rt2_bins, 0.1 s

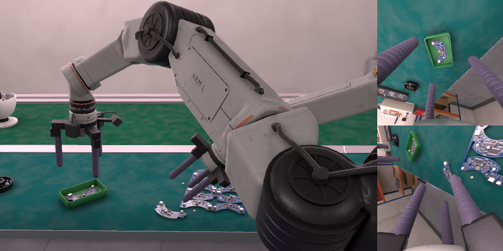R 559 407 95, 10 70 -71, 80 -48 -37, 60. L 652 679 109, 2 8 -100, -78 -63 -7, 116. Camera -307 362 616, 92 3 -38, 3 -100 -1

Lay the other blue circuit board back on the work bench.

0 128 126 135 128 128 129 36 128 128 128 128 128 128 0
